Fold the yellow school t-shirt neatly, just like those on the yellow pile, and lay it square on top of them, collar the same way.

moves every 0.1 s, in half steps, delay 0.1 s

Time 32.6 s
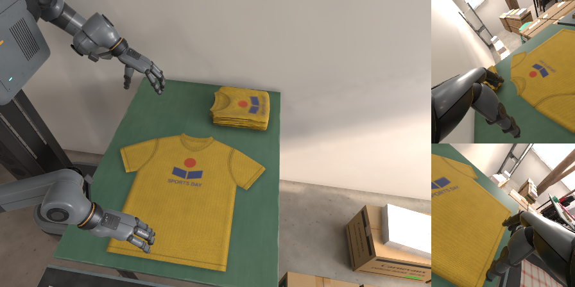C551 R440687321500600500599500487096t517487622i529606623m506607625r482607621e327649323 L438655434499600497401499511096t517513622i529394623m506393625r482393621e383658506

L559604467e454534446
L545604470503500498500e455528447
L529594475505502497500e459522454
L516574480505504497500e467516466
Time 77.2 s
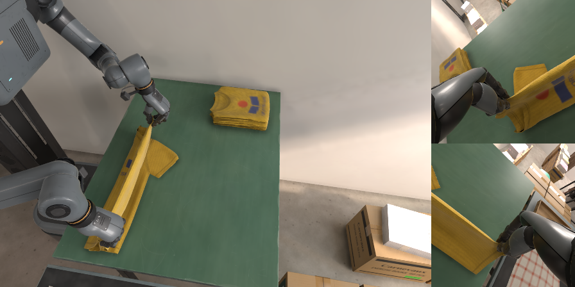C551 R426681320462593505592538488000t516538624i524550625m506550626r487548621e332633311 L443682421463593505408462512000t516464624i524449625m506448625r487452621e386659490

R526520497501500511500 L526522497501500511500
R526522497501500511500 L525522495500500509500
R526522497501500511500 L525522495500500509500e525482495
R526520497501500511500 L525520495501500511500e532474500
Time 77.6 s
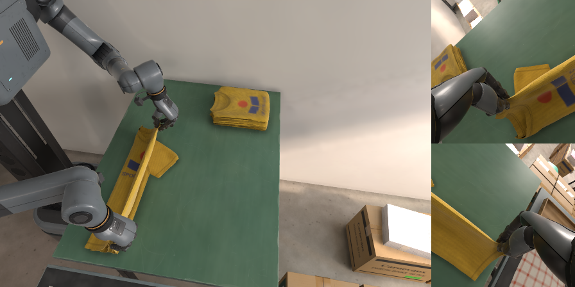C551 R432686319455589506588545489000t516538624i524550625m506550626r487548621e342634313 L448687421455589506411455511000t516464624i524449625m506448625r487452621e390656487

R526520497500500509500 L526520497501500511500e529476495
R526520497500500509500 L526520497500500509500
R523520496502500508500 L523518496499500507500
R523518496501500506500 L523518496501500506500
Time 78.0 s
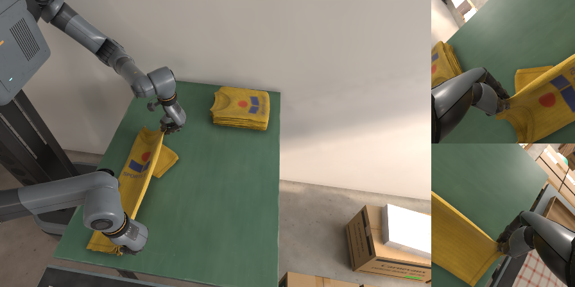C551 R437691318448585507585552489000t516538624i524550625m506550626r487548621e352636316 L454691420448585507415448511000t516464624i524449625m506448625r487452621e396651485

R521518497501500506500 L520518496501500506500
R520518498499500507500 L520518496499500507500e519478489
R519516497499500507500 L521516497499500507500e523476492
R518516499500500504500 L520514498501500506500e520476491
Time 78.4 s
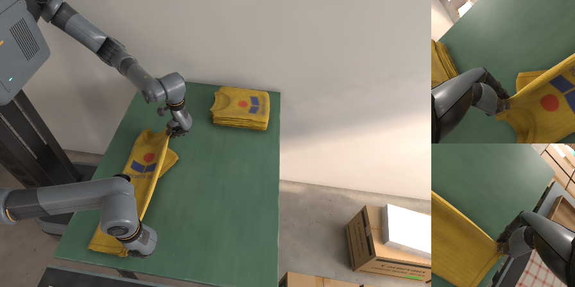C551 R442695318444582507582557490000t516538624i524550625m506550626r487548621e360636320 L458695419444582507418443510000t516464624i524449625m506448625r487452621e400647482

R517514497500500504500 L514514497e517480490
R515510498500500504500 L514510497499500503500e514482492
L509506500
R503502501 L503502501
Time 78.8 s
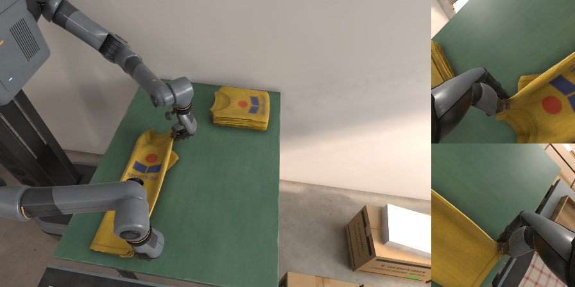C551 R446698317440580508579560490000t515538624i524550625m506550626r487548621e366636323 L462698419440580508421440510000t516464624i524449625m506448625r487452621e404643480

hold
hold
hold
hold
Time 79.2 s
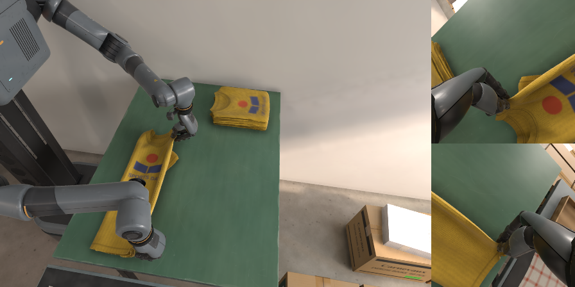C551 R446698317440580508579560490000t515538624i524550625m506550626r487548621e367636323 L462698419440580507421440510000t516464624i524449625m506448625r487452621e404642480

hold
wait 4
R503504501 L504504500501500502500
R506508499501500502500 L506508499502500503500
R509510500500500504500 L508510498500500504500
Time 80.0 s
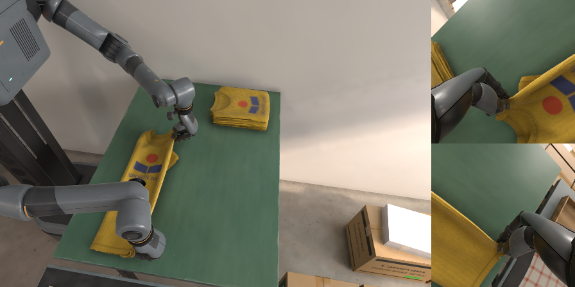C551 R446698317440580508579560490000t515538624i524550625m506550626r487548621e367636324 L463699419440580507421440510000t516464624i524449625m506448625r487452621e404642479

R511510499500500504500 L510510497500500504500
R511512499500498504500 L512510498500500504500
R512512498500498504500 L512512498500500504500
R512510498500500504500 L512512498
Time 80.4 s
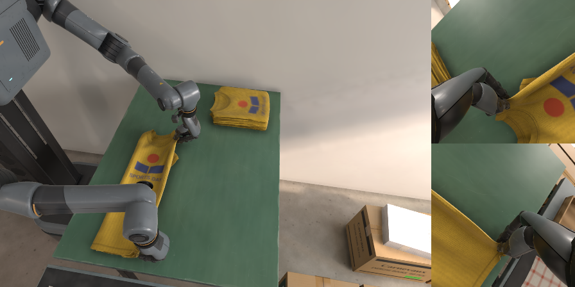C551 R448700317438578508577563490000t515538624i524550625m506550626r487548621e372635326 L465701419437578508423437509000t516464624i524449625m506448625r487452621e406639475

R513510499500500504500 L511510496500502504500
R513510499500500504500 L512510498
R513508499 L512510498499500503500
R511508499499500503500 L512508498499500503500
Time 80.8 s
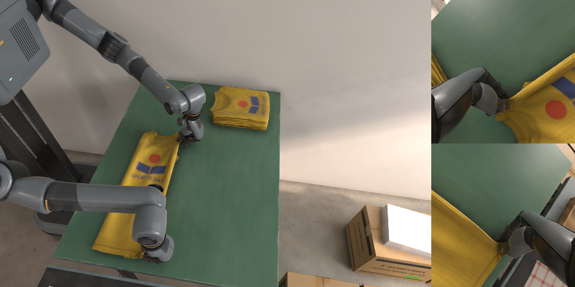C551 R451703317435575508575566491000t515538624i524550625m506550626r487548621e378634331 L467703418435575508425434510000t516464624i524449625m506448625r487452621e407635469

R509506500 L510506497501500502500
hold
hold
R500500500500500500500
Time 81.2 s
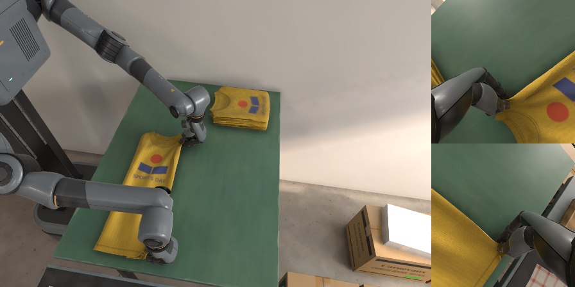C551 R453704316434575508574567491000t515538624i524550625m506550626r487548621e382632334 L469705418434574508426433510000t516464624i524449625m506448625r487452621e408631463

hold
hold
hold
hold
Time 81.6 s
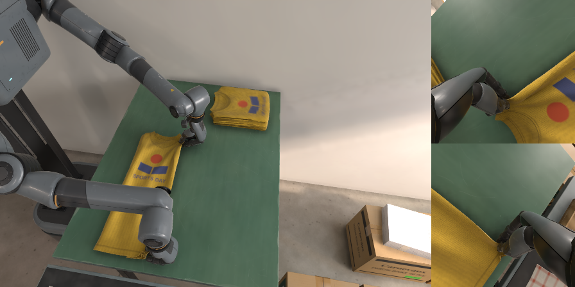C551 R453704316434575508574567491000t515538624i524550625m506550626r487548621e382632334 L469704418434575508426433509000t516464624i524449625m506448625r487452621e408631464

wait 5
R503498501 L503500501
R504500500501500497500 L504500500501500497500
R506500499500500496500 L506500499500500496500
R505500497500500496500 L506500499500500496500
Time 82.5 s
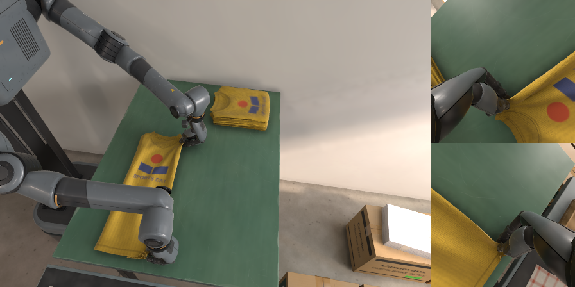C551 R454704316434575508574566491000t515538624i524550625m506550626r487548621e383632335 L470704418434575509426434509000t516464624i524449625m506448625r487452621e408631463

L504498500498500497500
R501500502499500498500
hold
hold
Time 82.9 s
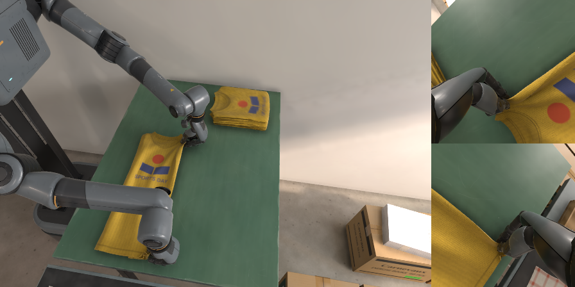C551 R454704316436577508576564490000t515538624i524550625m506550626r487548621e382632334 L471704418436577508424436510000t516464624i524449625m506448625r487452621e408632464

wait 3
Rt507539478i498476487m500486491r500501500 Lt506459478i498525487m500513493r500499500
Rt504523489i499490495m500497496r499507501 Lt504475489i499512494m500503496r499492501
Rt502500498i501510501m500511499r498518502 Lt501498498i501493500m500490499r498482502
Rt501487500i502517500m500517499r498519500 Lt501510499i501484500m500487499r498481500
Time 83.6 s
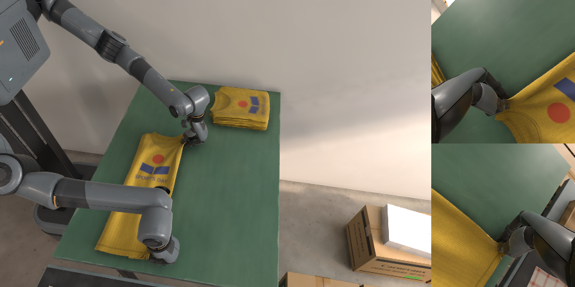C551 R454704316436577508576564490000t516539623i524552625m506552625r487551621e382632334 L471704418436577508424436510000t516464624i524448625m506446625r487448621e408632464

Rt501484501i502519500m500515499r499514500 Lt501513500i502481500m500485500r499486500
Rt501485501i501513499m500511500r499506499 Lt500514501i501485499m500490500r499494499
Rt500494500i500504499m500504500 Lt500506500i500495499m500496500
Rt500499500i500499500 Lt500501501i500501500
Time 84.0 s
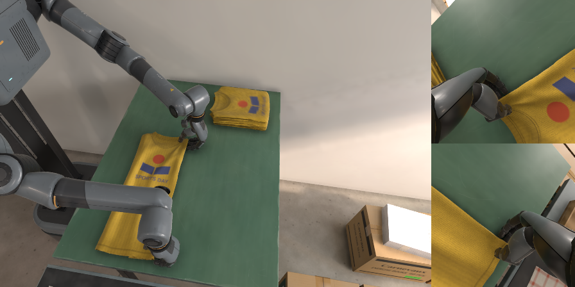C551 R454704316436577508576564490027t517525623i526570625m506567624r486568621e382632334 L471704418436577508424436510028t517476623i526430625m506432624r486432622e408632464

L500502500t500499500m500499501
Rm500502501
Lm500498501
R503500498500500496500 L503502501500500496500
R506500499499500489500 L507502501500500491500
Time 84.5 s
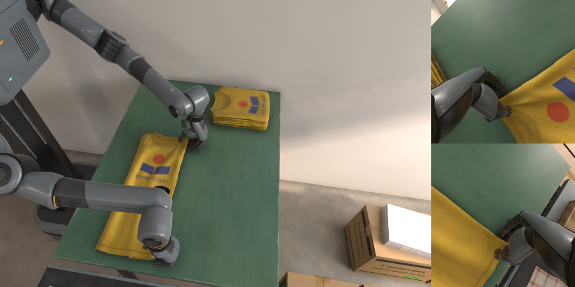C551 R454704316436577508576564490027t517525624i525568625m506568624r486568621e382632334 L471704418437577508424436510027t517475624i525431625m506432624r486432621e408632464

R511500499498500485500 L512500500498500485500
R514500497497500483500 L513500499497500481500m500497501
R517500497497500479500m500499500 L515500498496498480500m500499500
R520498498496500477500 L519498497497498479500m500501500
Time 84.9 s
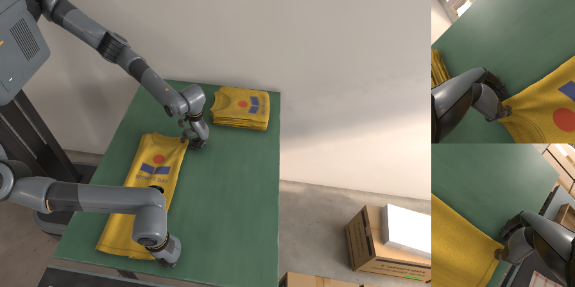C551 R457704316446584507583554490028t517525624i525568625m506570625r486568621e377634331 L474705418446584507417446511028t517475623i525432625m506430625r486432621e407636470

R519496497496500477500 L521496497496500477500
R520494496497500479500 L521494497496500477500
R520494498497500479500 L521492500497500479500
R518486499497500479500 L517486497498500480500
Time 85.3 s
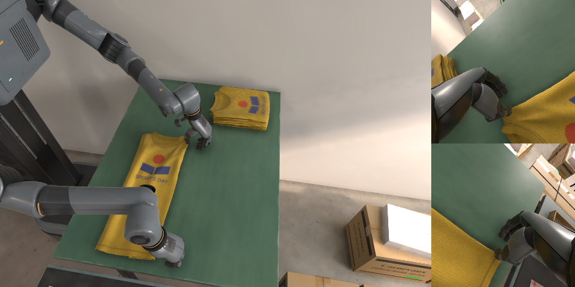C551 R462704315461592505591540489027t517525624i525568625m506568625r486568621e372637328 L479704417461592505409461512027t517475623i525432625m506432625r486432621e406640475

R512478498497500479500 L512480500497500479500
R505470497497500479500 L504472500497500479500
R497466499496500477500 L498464501496498477500
R491460500498500476500 L492460502496498477500e490514544
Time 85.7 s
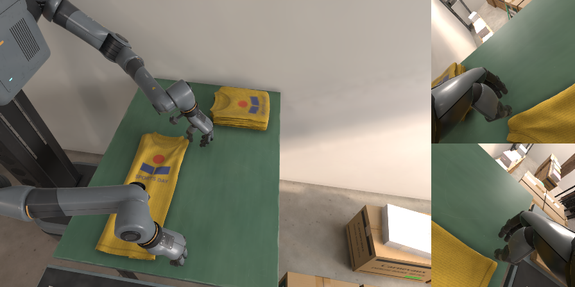C551 R465699315476597503596524488027t517525624i525568625m506568625r486568621e366638325 L482699416476597503404476512027t517475623i525432625m506432625r486432621e404643480

R485460502498500476500 L484460504496500477500
R483466503498500480500 L484466504497500481500
R490482503 L490484503500500491500
R498496501
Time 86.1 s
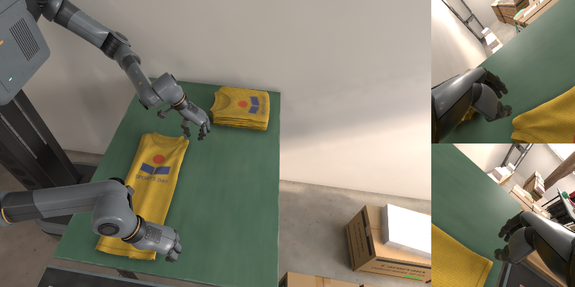C551 R463692315491600501599510488027t517525624i525568625m506568625r486568621e354640320 L479692417490600501401490512027t517475623i525432625m506432625r486432621e401646489

L502502499500500500500
hold
hold
hold
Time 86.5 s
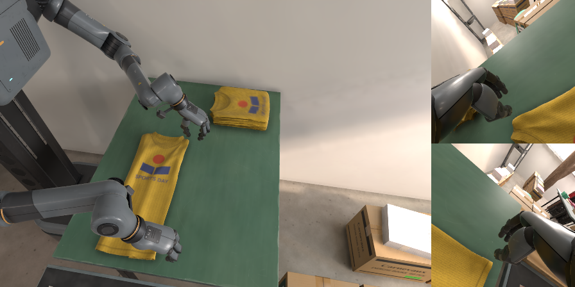C551 R463692315491600501599509488027t517525624i525568625m506568625r486568621e353640320 L479692417492600501401491512027t517475623i525432625m506432625r486432621e401646490

R492498511499496498500t500502500i500497500m500498500r500498500 L488498495500504500500t500499500i500503500m500502500r500503500
R485500522499492498500t500505500i499494500m500495500r500495500e481496490 L478498489500510500500t500495500i499506500m500506500r501506500
R478500526500488500500m500495500r500495500 L469498485499514498500
R475498530502486499500t500504500i500495500m500494500r500494500 L464498484499514498500i500505500m500506500r500505500
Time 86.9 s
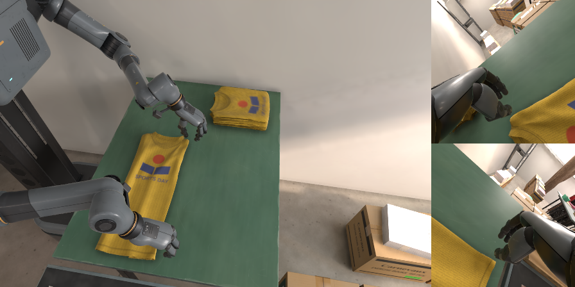C551 R461691318492600500599508492021t517528624i525565625m506565625r486565621e351640319 L476692415492600501402492517021t517473623i525435625m506435625r486435621e400647491

R473498533501484497500t500504500 L460498481499514498500t500496500
R472500536501484497500t500502499i500497499m500499499 L459498479499516498500t499500500m500501500
R468500538502482499500t501510498i499493498m500497499 L455500477499518498500t500494499i500505499m500503499
R467500539502480499500t500501500i500499500m500499500 L452498476499520498500t500499500i500501500m500500499
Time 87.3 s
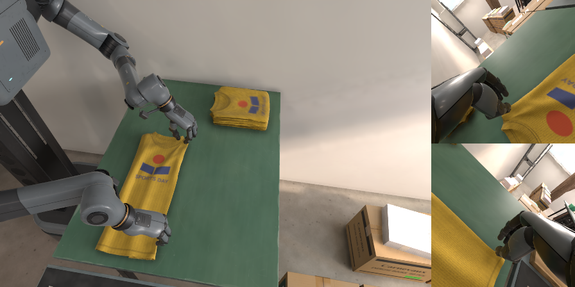C551 R455691325494600500600506504012t517532623i525560624m506561624r486561621e345639317 L468691411494600501404493528014t517469623i525439625m506439625r486439621e398649493

R465500540499480498500t500506498i500497499m500497499 L452498476499520498500t501496499i500502499m500501499
R464500543501480497500t499497501i500503501m500501500 L450500475499522498500t500500501i500498500m500499500
R462500544502478499500 L449498474499522498500
R461500542502478499500i500503501 L449498474499522498500
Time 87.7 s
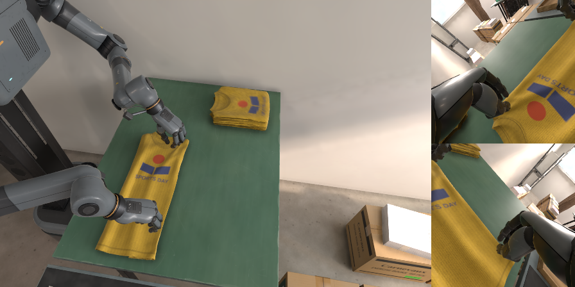C551 R447691334495600500598505518007t517536622i525558624m506559624r486561621e338639315 L457691405496600502410495543010t517466623i525441624m506440624r486439621e395651495

R461500540502478499500 L448500472497522499500
R461500540501478497500 L449500474497522499500e497502506
R461502540501478497500 L449502474499520498500
R461506537502480499500 L451504474499520498500
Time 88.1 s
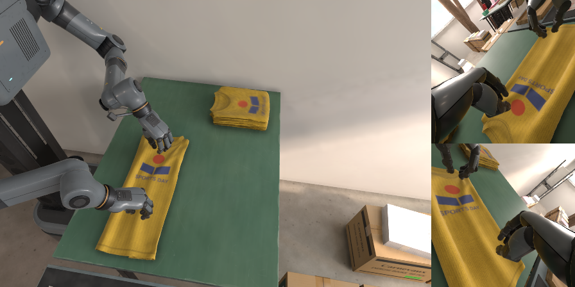C551 R439691343497600499594503535010t517533623i525560625m506560624r486561621e332637314 L446691399497600501418497557011t517467624i525440624m506440624r486439621e393653496

R462510535502480499500 L451510474499520498500
R464514534501480497500 L455514477499520498500
R465516531499480498500 L460516477499518498500
R465518528500482500500 L461518478499518498500
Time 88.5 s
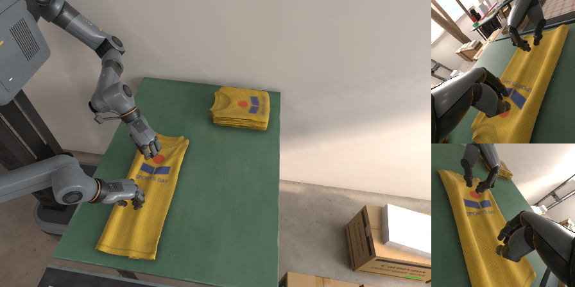C551 R430694350499600500588501548011t517533623i525560625m506561624r486561621e326635313 L436693394499600501427499568011t517467624i525440624m506440624r486439621e392654496

R469518526502484499500 L463518479497516499500
R472518524502486499500 L467518482498514501500
R475516521500488500500 L472514483500512500500
R479512516500490500500 L477514488499512498500
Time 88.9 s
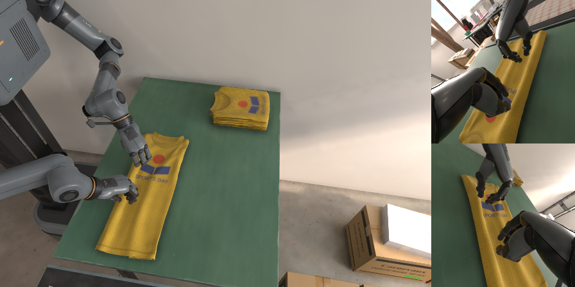C551 R424697355500600500581500558011t517533623i525560625m506561624r486561621e322634312 L429697389499600500435499576011t517467624i525440624m506440624r486439621e390655496

R487508509 L487508493
R495502503500498500500 L495502498
R500500500
L500500500
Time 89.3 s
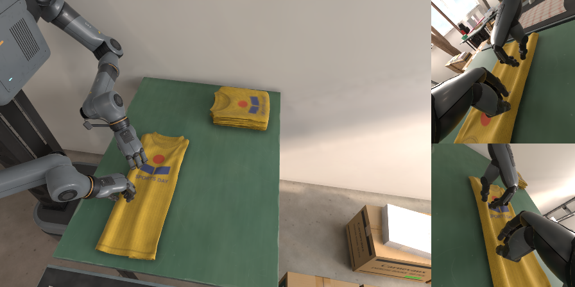C551 R422699357500600500579500561011t517533623i525560625m506561624r486561621e321634312 L426699388500600500439500579011t517467624i525440624m506440624r486439621e390656495

hold
R500504500 L500504500
R498508501 L498508501
R497510502 L497510502
R496512500 L497512502
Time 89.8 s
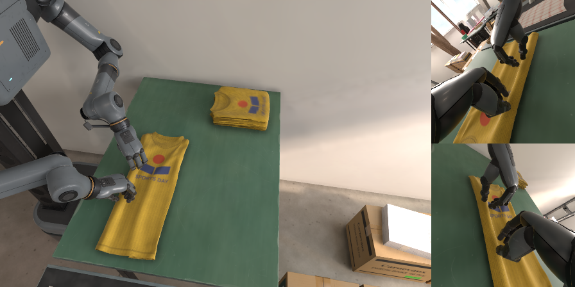C551 R422699357500600500579500561011t517533623i525560625m506561624r486561621e321634313 L426699388500600500439500579011t517467624i525440624m506440624r486439621e390656495

R495512498 L497512502
R495512498 L495512503
R493512499 L495512503
R491512500 L493512504
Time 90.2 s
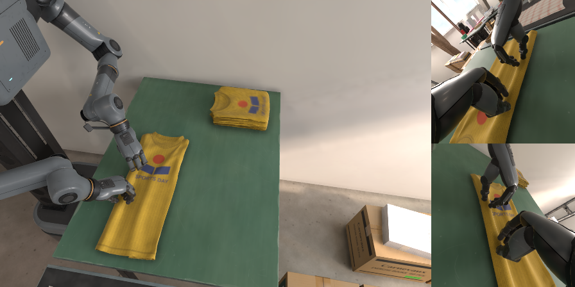C551 R420702357500600500579500561011t517533623i525560625m506561624r486561621e320635313 L425702388500600500439500579011t517467624i525440624m506440624r486439621e388657496

R490510499 L491510505
R490508499 L490508503
R492506498 L492508502
R493506499 L492506502
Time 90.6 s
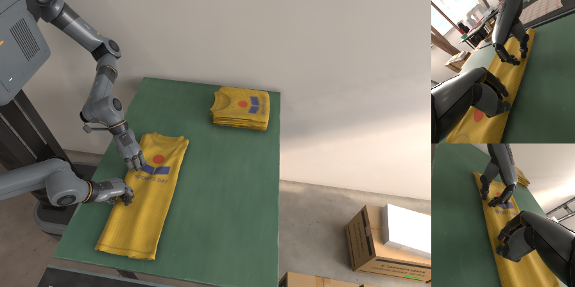C551 R418704357500600500579500561011t517533623i525560625m506561624r486561621e319635313 L423704389500600500439500579011t517467624i525439624m506440624r486439621e387658496

hold
hold
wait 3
R499500498 L501500502500498500500
R499500494 L500500504
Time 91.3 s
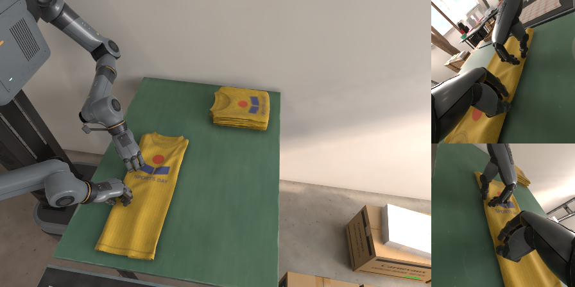C551 R418705357500600500579500561011t517533623i525560625m506561624r486561621e318635313 L422705389500600500439500579011t517467624i525439624m506440624r486439621e386658497

R498500488 L500500509500494500500
R497500483 L502500512500492500500
R495500478500502500500 L502500515500490500500
R494500473 L503500517500488500500e493502508
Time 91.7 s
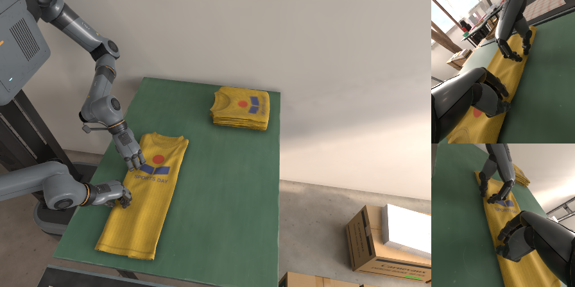C551 R417705354500600500579500561011t517533623i525560625m506561624r486561621e317633313 L423705391500600500436500577011t517467624i525439624m506440624r486439621e385659498

R495500471500502500500 L502500520501484502500e491502509
R495500466500502500500 L503500521500482500500
R491500464500502500500 L502502524500482500500
R493498463500502500500 L503500526500482500500
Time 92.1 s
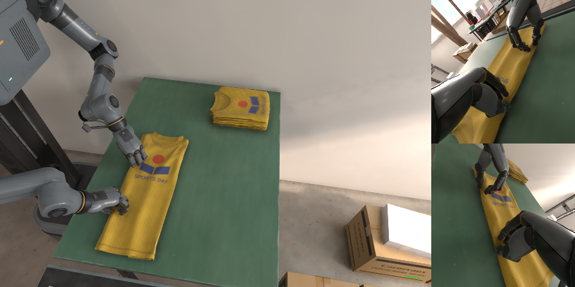C551 R416705348500600500580500560011t517533623i525560625m506561624r486561621e316630311 L423705395500600500428500569011t517467624i525439624m506440624r486439621e383659500

R492498461500504500500 L503500526502480499500
R492500461 L503500526502480499500
R493500458500502500500 L503500526500480500500
R493500458500502500500 L504500528500480500500
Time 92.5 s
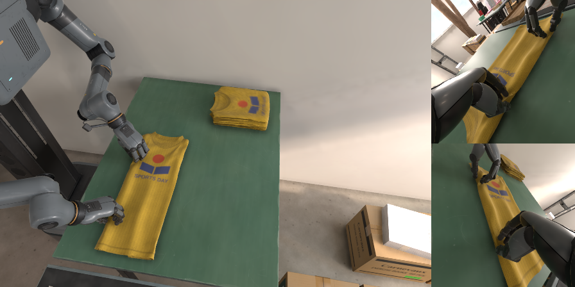C551 R415705341500600500581500558011t517533623i525560625m506561624r486561621e314625310 L424705400500600500420500559011t517467624i525439624m506439624r486439621e378661502

R494500460500504500500 L504502528500480500500
R492500461 L503500526500482500500
R493500463 L502500524501482502500
R492500465498502501500 L503500521500482500500
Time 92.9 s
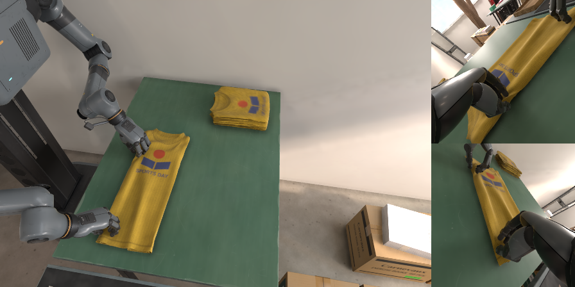C551 R413705331500600500583500556011t517533623i525560625m506561624r486561621e313622308 L424705406500600499411500546011t517467624i525439624m506439624r486439621e374663504

R494500469 L502502520502484499500
R493500472500502500500 L502500520502486499500
R495500475500502500500 L502500515500488500500e497500506
R497500481500502500500 L502500512500492500500
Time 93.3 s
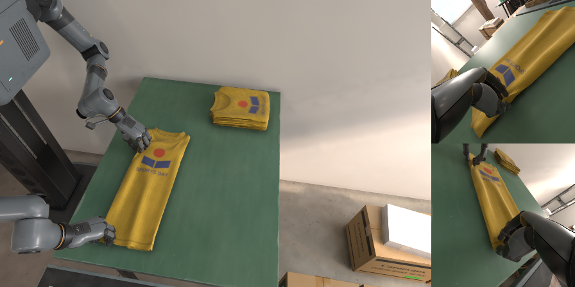C551 R412705324500600500583500555011t517533623i525560625m506561624r486561621e312620308 L425705411500600500406500535011t517467624i525439624m506439624r486439621e371664505

R498500488 L503500510500494500500
R500498491 L501500506501496502500
R500494496 L499496503
R500488500 L498488501
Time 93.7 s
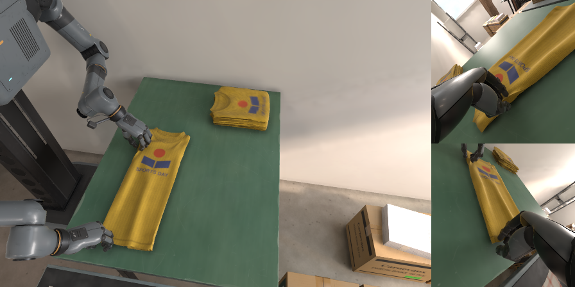C551 R411705321500600500584500554011t517533623i525560625m506561624r486561621e312619308 L425705413500600500405500530011t517467624i525439624m506439624r486439621e371664505

R498480501 L500480500
R498474501 L500474500
R500470500 L500470500
R501468502 L500466500
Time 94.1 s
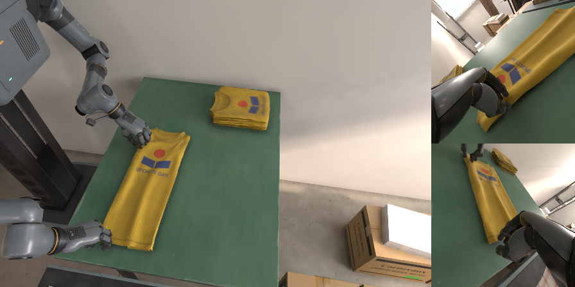C551 R411701321500600500584500554011t517533623i525560625m506561624r486561621e311616307 L425701413500600500405500530011t517467624i525439624m506439624r486439621e371664505

R500468500 L500468500
R500472500 L498472501
R500484500 L498484501
L500494500
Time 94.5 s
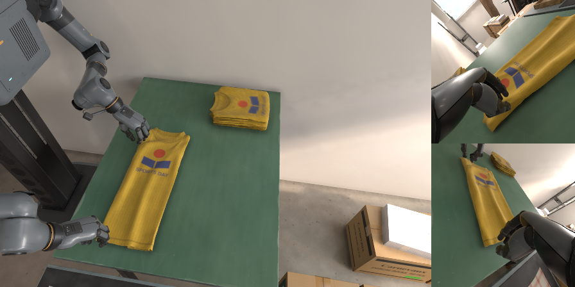C551 R411695321500600500584500554011t517533623i525560625m506561624r486561621e310612307 L425695413500600500405500530011t517467624i525439624m506439624r486439621e372663505

hold
hold
R501498506500506500500t500497500i500503500m500503500r500503500 L504498495500504500500t500502499i500498500m500498500r500498500
R502496512500514500500t500491500i501509500m500509500r499509500 L509496491499510498500t500508499i501492500m500492500r499492500
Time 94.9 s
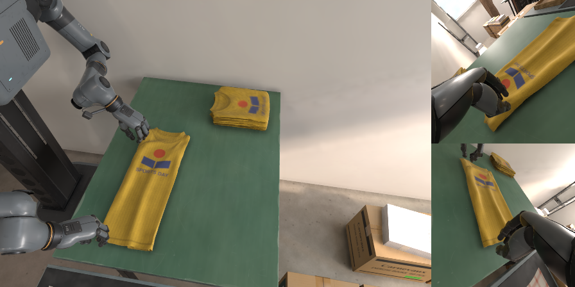C551 R411694321500600500584500554011t517533623i525560625m506561624r486561621e310612307 L425694413500600500405500530011t517467624i525439624m506439624r486439621e373663504

R503496519502518499500t500486500i501514500m500514500r499510500 L511496491499512498500t500513500i501487500m500487500r499490499
R503496521502518499500t500483500i502517500m500517500r499515500 L511496491500512500500t500517500i502483500m500483500r499486500
R504496523502518499500t500482500i502517500m500517500r498517500 L514496488500514500500t500518500i502482500m500482500r498483500
R504496523502520499500 L516496487500516500500t500514500r499486500
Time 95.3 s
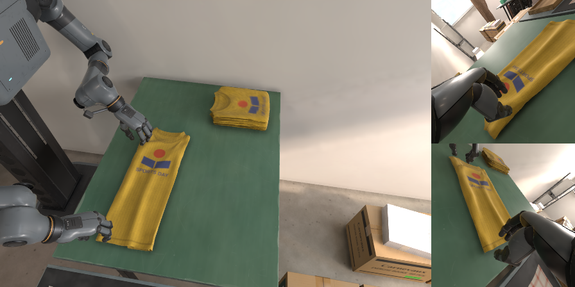C551 R412693324500600501590500544037t516521623i526574625m506574624r485571621e309611307 L427693411500600500407500537035t517478624i526427625m506427624r485429621e375662504

R504498523502524499500r499508500 L516496487500518500500r499491500
R506496527502524499500 L516494487500518500500
R507496528502524499500 L516494484500518500500
R507496528502526499500 L517496481500520500500
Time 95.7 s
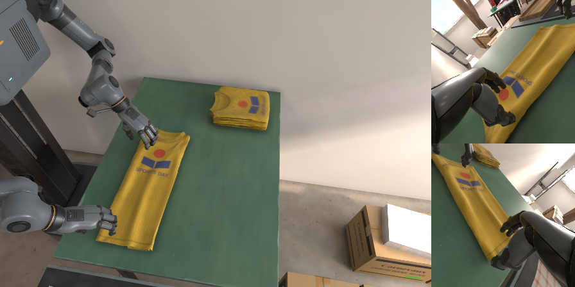C551 R413693328501600502595499531060t516509623i527585625m506585624r484585621e305617309 L430692408500600500412500547060t517492624i527415624m506415624r484415621e379660504

R505498529502528499500 L517498481500520500500e528484501
R505498529502528499500 L518496483499520498500
R506498531502530499500 L518496483497522499500
R507498533501530497500 L519498480498522501500
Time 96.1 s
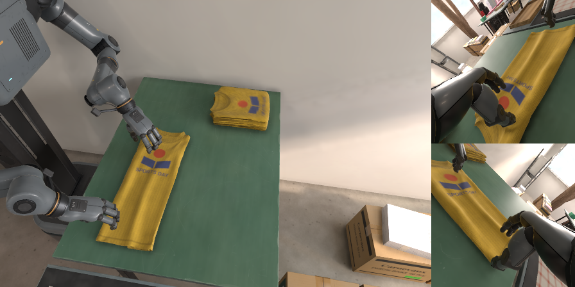C551 R414692336502600503600498509061t516508623i527585625m506585624r484585621e302630315 L434692404500600500421500561061t517492624i527415624m506415624r484415621e385657503

R507498533502530499500 L519498480500522500500
R507500533502530499500 L519498480500522500500
R507500533502532499500 L520498478500524500500
R506500536502532499500 L520498478500524500500
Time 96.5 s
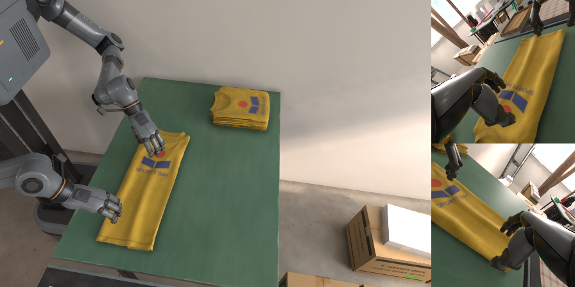C551 R415691342503600504599497489061t516508623i527585625m506585624r484585621e302642324 L438691400500600500431500572061t517492624i527415624m506415624r484415621e390654502

R508498535502532499500 L518498479498524501500
R508500535502532499500 L518498479497524499500
R508502535503532498500 L517498477499524498500
R506502536503532498500 L517500477500524500500
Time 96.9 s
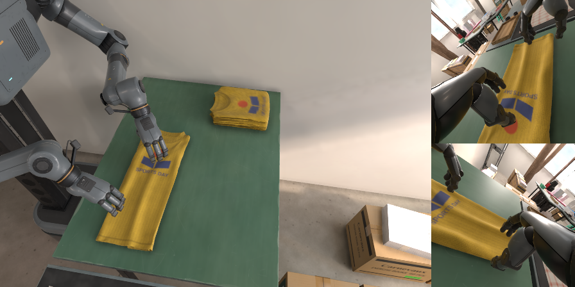C551 R417691350505600504592497462061t516508623i527585625m506585624r484585621e305653333 L443691395500600500447500585061t517492624i527415624m506415624r484415621e396649499

R507502533502532499500 L517502477500524500500
R507504533502532499500e530532538 L518502479500524500500
R508504535502532499500 L516504480500522500500
R508504535502530499500 L515504478498522501500
